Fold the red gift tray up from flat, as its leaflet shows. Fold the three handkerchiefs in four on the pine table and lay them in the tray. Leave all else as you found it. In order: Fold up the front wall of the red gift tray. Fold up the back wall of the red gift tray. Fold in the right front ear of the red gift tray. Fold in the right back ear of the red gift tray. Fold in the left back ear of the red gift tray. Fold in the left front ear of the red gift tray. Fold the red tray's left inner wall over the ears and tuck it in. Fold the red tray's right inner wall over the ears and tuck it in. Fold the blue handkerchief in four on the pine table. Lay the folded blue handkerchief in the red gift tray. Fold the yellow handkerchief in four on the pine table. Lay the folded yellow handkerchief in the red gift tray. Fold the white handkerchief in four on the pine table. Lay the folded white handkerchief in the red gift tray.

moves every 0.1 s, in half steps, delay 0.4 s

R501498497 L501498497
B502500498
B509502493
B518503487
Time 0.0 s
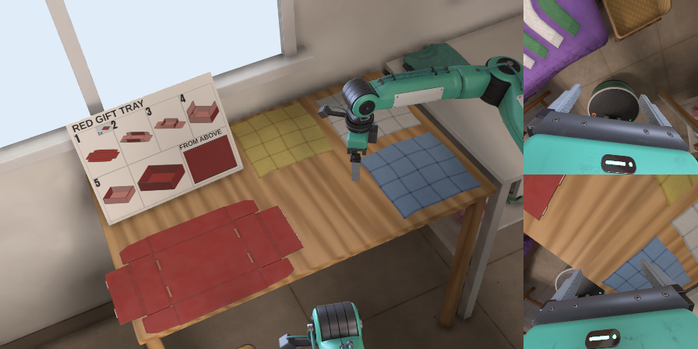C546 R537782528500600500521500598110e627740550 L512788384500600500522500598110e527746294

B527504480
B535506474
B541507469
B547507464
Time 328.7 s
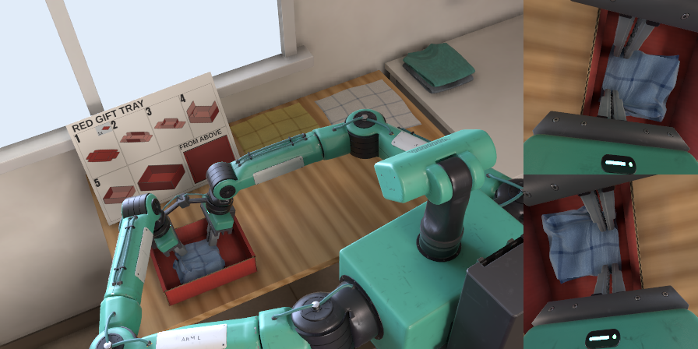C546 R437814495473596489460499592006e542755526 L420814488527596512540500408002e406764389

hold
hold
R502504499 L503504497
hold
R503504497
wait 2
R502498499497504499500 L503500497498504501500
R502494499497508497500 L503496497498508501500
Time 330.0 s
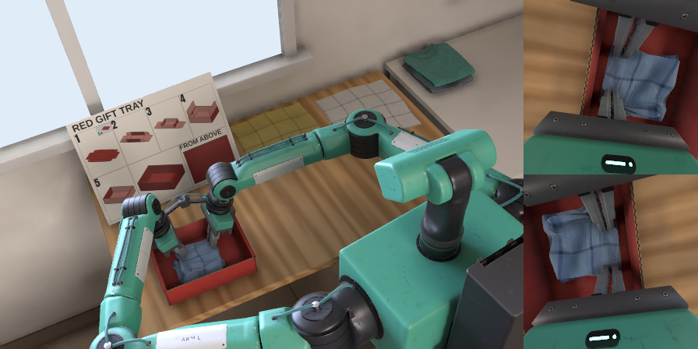C546 R437814495473596489461500592006e542755526 L420814488527596511539500408002e406764389

R505478496 L505476496
R504474494 L504472494
R506470492 L505472490
R507470489 L507472489
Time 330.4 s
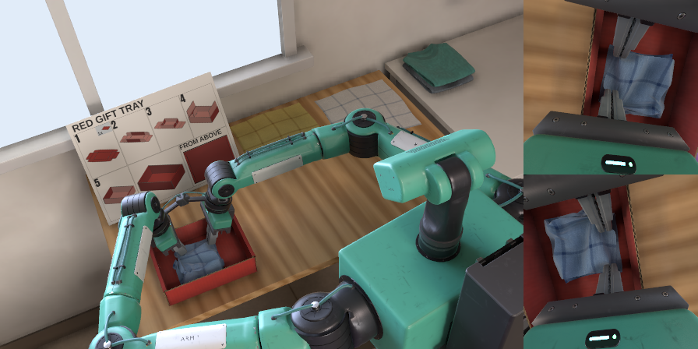C546 R437812495473596489463500593002e541753526 L420813488527596510537500407001e406764390

R507476489 L505476490
R506484492 L506482492
R505492496
L504496499
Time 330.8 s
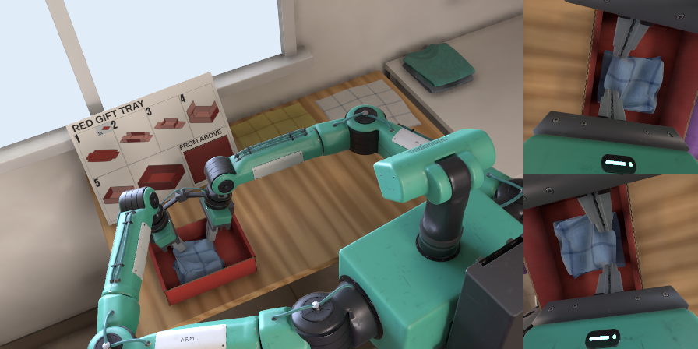C546 R438807494473596489463500593002e542751526 L420807487527596510537500407001e406763389

hold
hold
R503498495 L503498497
R504498492 L504500492
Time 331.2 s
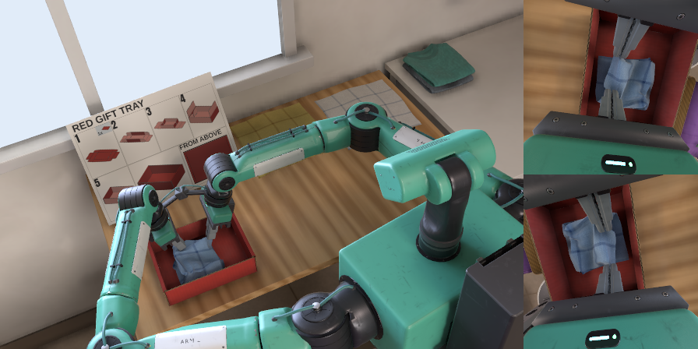C546 R439803492473596489463500593002e542749527 L421804485527596511537500407001e406762387

R507500489501500502500 L507500489
R508502487 L508500487
R510506486e500502500 L508504485
R510510484e499500498 L507510483
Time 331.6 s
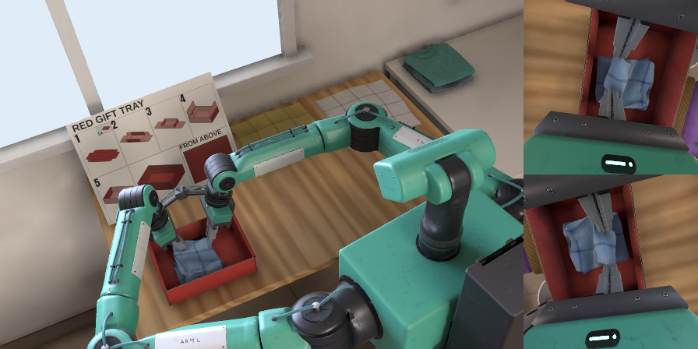C546 R439803492473596489463500593002e542749527 L421804485527596510537500407001e406762387

R508514487 L508514487e501502489
R505516490 L506516492
R504514494 L504514494
R505514496 L504516494
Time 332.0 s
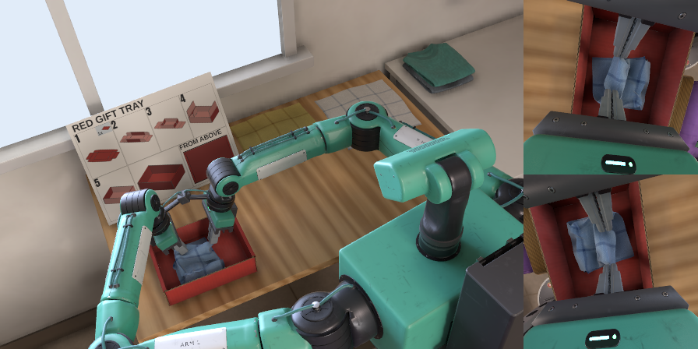C546 R440805489473596489463500593002e542749527 L422805482527596510537500407001e406761384

R503510497 L503510497
R503506497 L503506497
R504502499
hold
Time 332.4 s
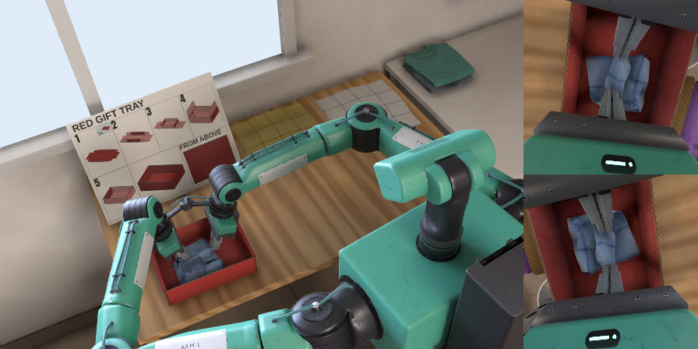C546 R441809487473596489463500593002e542750527 L423809480527596510537500407001e407762382

hold
hold
R501496502498498501500 L501496504
R498494507 L499494509502498499500
R498494513 L496492514
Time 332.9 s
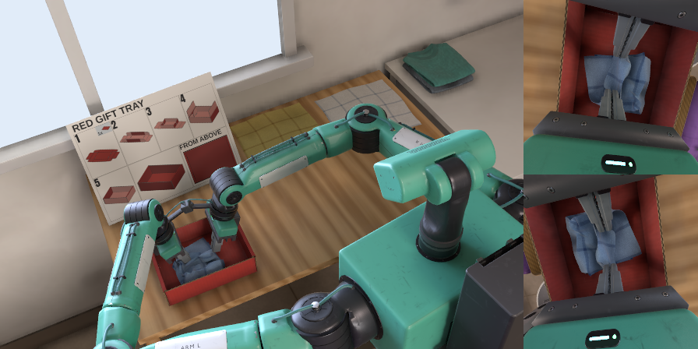C546 R441810487473596489463500593002e542751527 L423810480527596510537500407001e407762381

R497494516 L496492514
R495496518 L497496516
R495498518 L495500518
R497502518 L497502518
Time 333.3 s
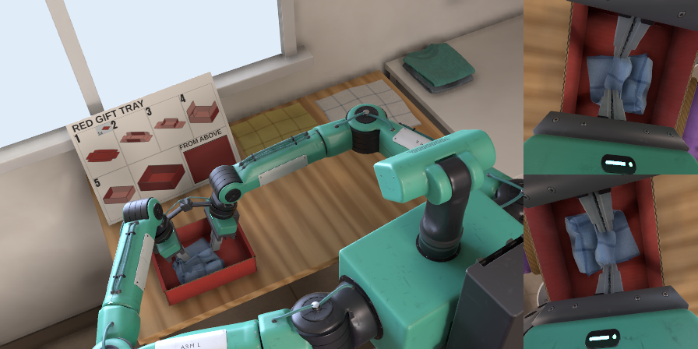C546 R440810488473595488462501593002e543751527 L423810481528595511538500407001e407762382

R499504517 L497504516501500502500
R500504513 L498506513
R499504509502500499510 L501504510500500500510
R499502504 L501502504
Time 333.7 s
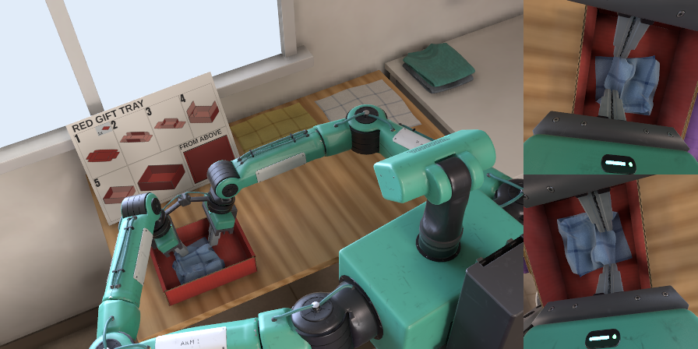C546 R439809492473595488462501593002e543752527 L421810485528595511537500407001e406763386

R501500502500500500511 L501500502500500500513
R501500504 L501498502
R502498506 L499496504
R501496504 L500494506
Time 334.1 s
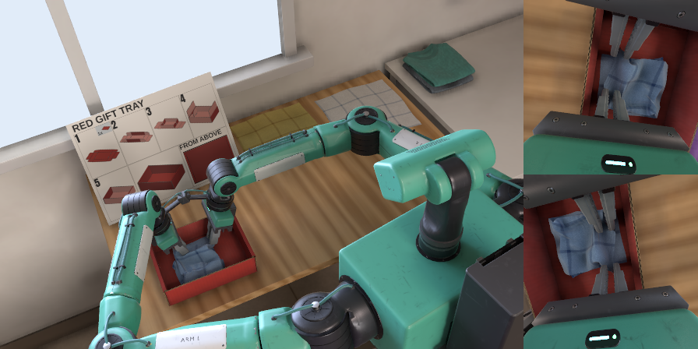C546 R438811495473596489462500593012e542753527 L421811488528595511537500407011e406764389

R501490504 L501490504
R501480502 L503482501
R502470499 L502470499
R503456497 L504456499
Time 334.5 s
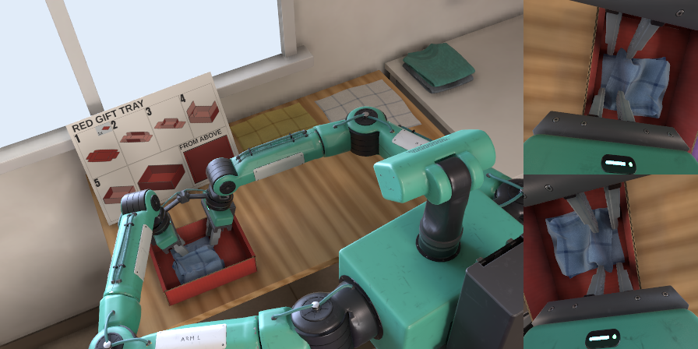C546 R438811496473596488462501593023e542753527 L420811488528595511537500407022e406764390

R505446496500500500503 L503444497501500502503
R509438495e504462499 L502436493
R513432494500500500506 L501434489500500500505e498474501
R513434494 L498434488e499476503
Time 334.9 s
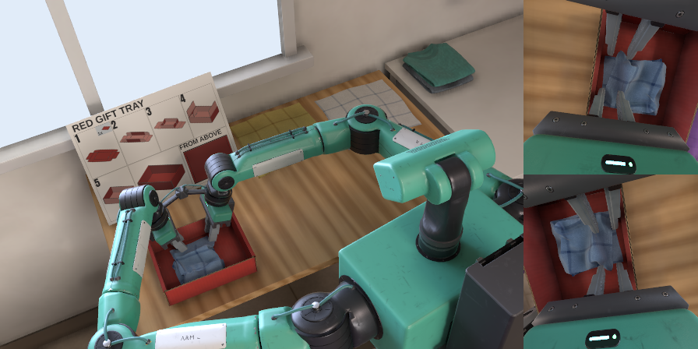C546 R438806496473596489462501593023e542752527 L420807489528595511537500407022e406763390

R511442494500500500503 L499440490500500500503e499484504
R509456495 L499456492e499488504
R508470498 L500470494
R506484498 L501482497
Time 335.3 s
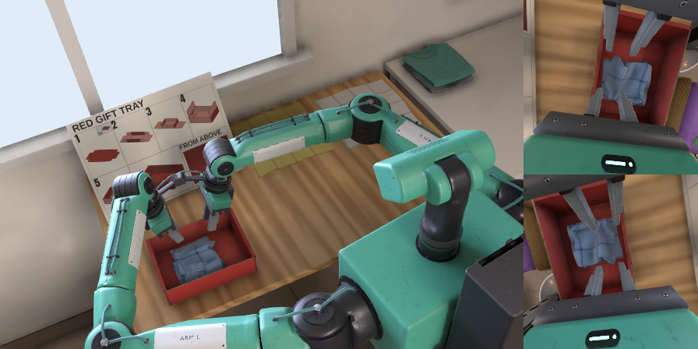C546 R439793495473596489462500593030e543743527 L420793487527596512537501407030e406759390

R504492499
L504498499
hold
R504498499 L504498501
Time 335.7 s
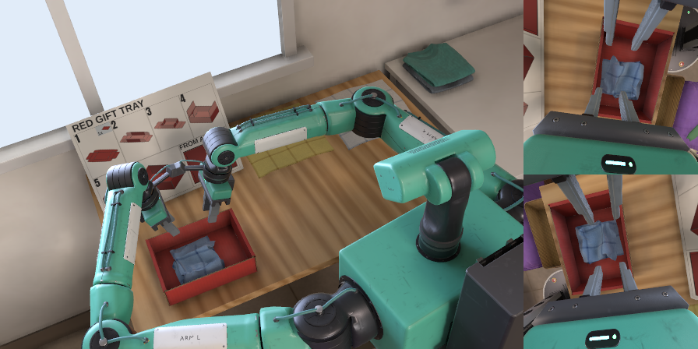C546 R441784494473596489463500593033e544738527 L419785486527596512537501407033e406756390

R513498506 L511498507498500501500
R524498517 L519498515
R538498528502500499500 L533496523499498503500
R551496534503498497503 L541496529499498504503
R563496545503498495500 L552496538497498505500
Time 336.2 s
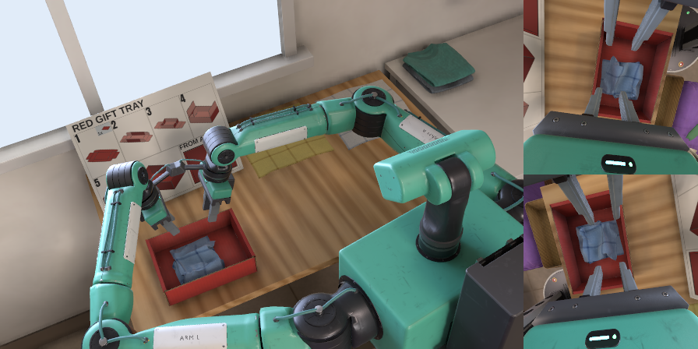C546 R441784494473596489462500593033e545738528 L420785486527596511537501407033e406756390

R572496553503498495500 L558496544497498505500
R577498557502498493500e559496540 L562496549497498505500
R577498557502498493500e562492537 L561498547497498505500
R575500556502498493500 L560500548498498507500
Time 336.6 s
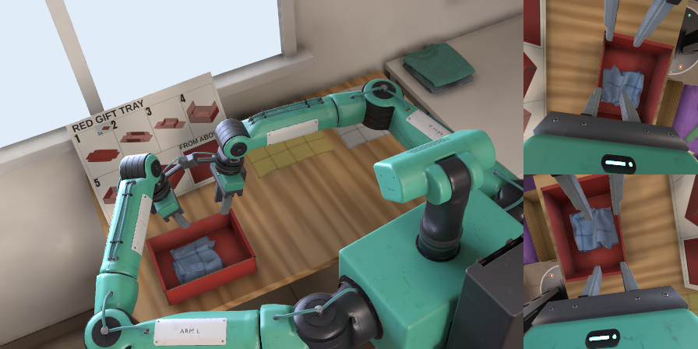C546 R450784501475596490462499592036e551738533 L427784492525596510538500408036e406756396

R575504556502498493500 L558504549498500507500e513492567
R573506558502498493500 L556506549498500507500
R572508561502500493500e559504525 L556506549498498507500
R571510559504500492500e560500523 L554508552497498505500
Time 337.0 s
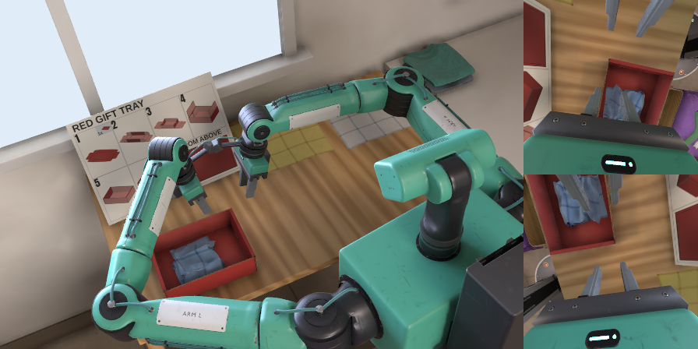C546 R466784514479597491461500592036e565737543 L439784502521597508540499408036e407755409

R571512559504500492500e561504520 L552510551498500507500
R571512559502500493500e562506518 L552512551498500507500
R572512561502500493500 L553512552498500507500
R570512561504500492500 L550512551498500507500
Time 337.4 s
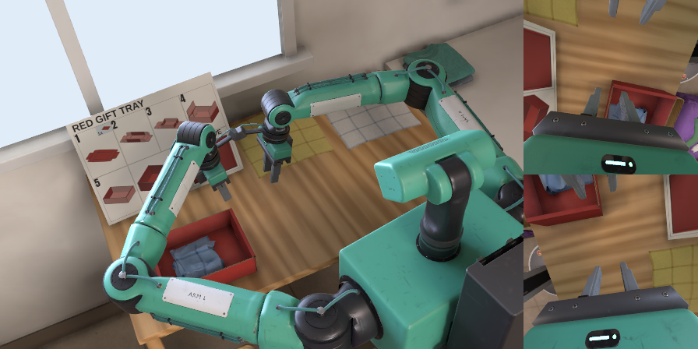C546 R481786527484598493460500592036e579738549 L451786514516599507541500409036e411753424

R568514562504500492500 L548512552498500507500
R566514563504500492500 L546514552498500507500
R563516566504500492500e548506506 L545518555498500507500
R557520568502500493500e541506504 L540520559498500507500
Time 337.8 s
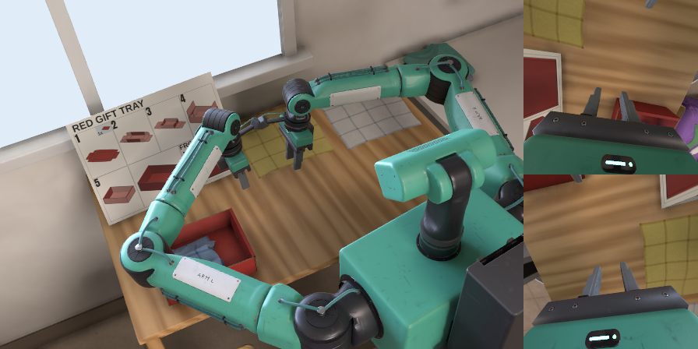C546 R497789541489599495460500592036e594739554 L462789525511599504541499409036e417753439

R552522569503500495500e530508503 L530522562498500507500
R538528572504500494500e518518503 L519528565498500507500
R522532575504500494500e499522503 L507534567499500504500
R507542573503500495500e482522502 L492540568501500504500
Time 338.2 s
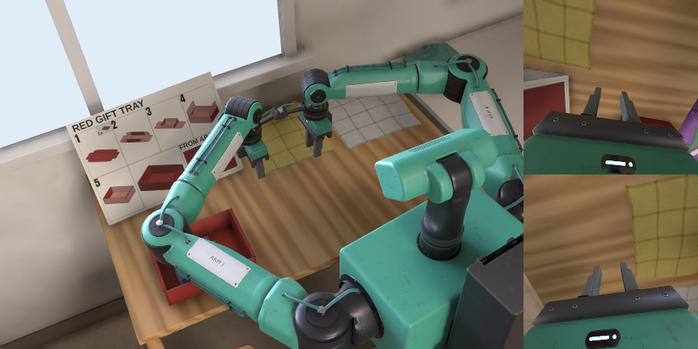C546 R511793555494600497460500591036e606740556 L472793538506600502541499409036e426753453

R497546568e471522501 L485546564501500504500
R494550548501500497500 L487552544
R498552526 L495552523501500502500
R499542509 L496542508
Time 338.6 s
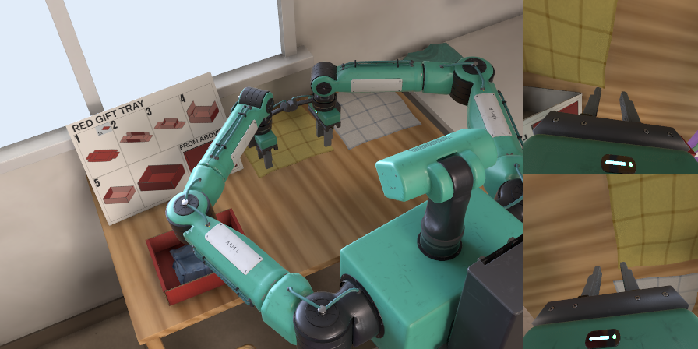C546 R518800572498600499460500591036e611743556 L475800553502600500541499409036e438753466

R500530500 L498532501
R499514496 L499518496
R499504496
hold
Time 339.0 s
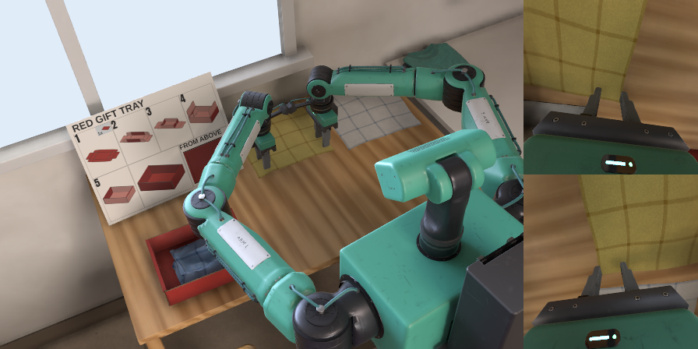C546 R517811582500600499459501591036e607749556 L473811562500600499541499409036e446758473

hold
hold
hold
hold
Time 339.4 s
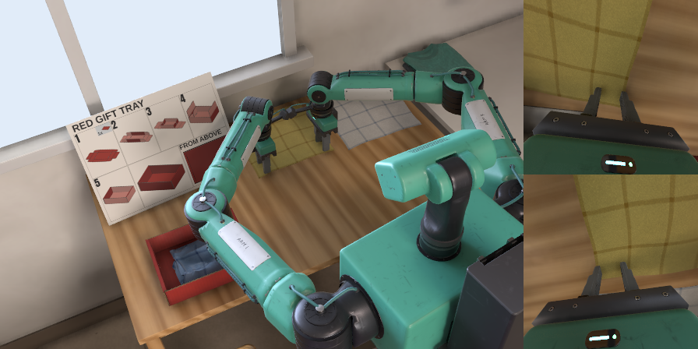C546 R517814581500600500459500591036e607751556 L473815562500600500541500409036e446761473

R497498497 L499496496
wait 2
L499498498
hold
L499500498
R501500497 L501502497
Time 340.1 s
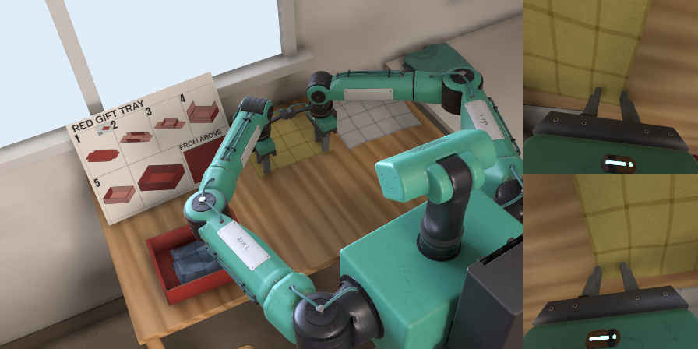C546 R517814581500600499460500591036e606751556 L472815562500600500541500409036e446761473

R501502497 L501504497
R499502498
R499502498 L499502498
R499502498 L499504498
R501502497
R501504497 L501504496
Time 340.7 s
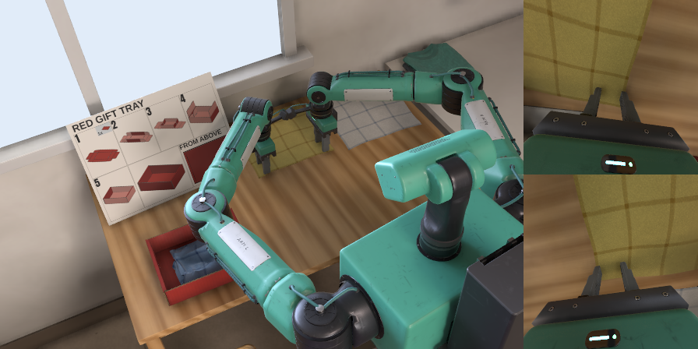C546 R517815581500600499460500591036e606751556 L473815562500600500541500409036e446761473

hold
L499504498
R503502495 L501504496
R505502488 L503504489
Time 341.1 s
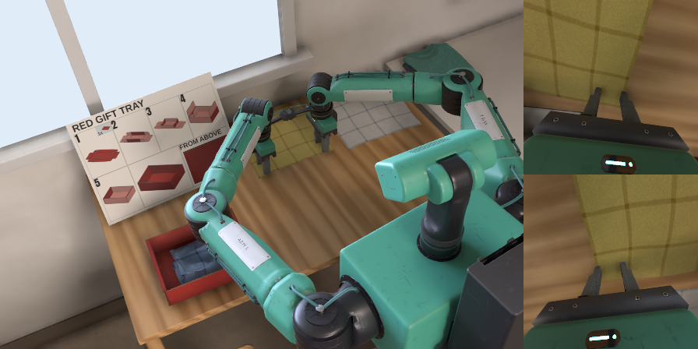C546 R517815581500600500460500591036e606752556 L472816562500600500541500409036e446761473

R508502480 L508504479
R512502473 L512504471
R516502463 L514504464
R518502457 L518502458
